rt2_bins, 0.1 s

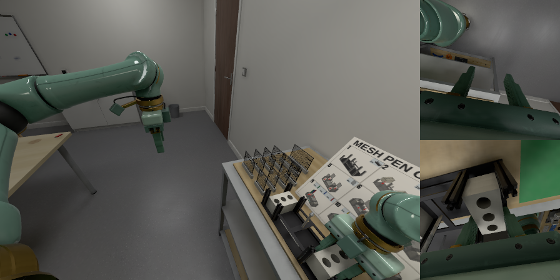R 388 -202 82, -19 24 -95, -78 -63 0, 46. L 432 332 280, -1 0 -100, 77 63 -1, 56. Base. Camera 151 35 545, 76 33 -56, 39 -92 0

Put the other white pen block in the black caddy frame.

0 128 128 124 128 128 128 171 128 128 128 128 128 128 125 128 128 128
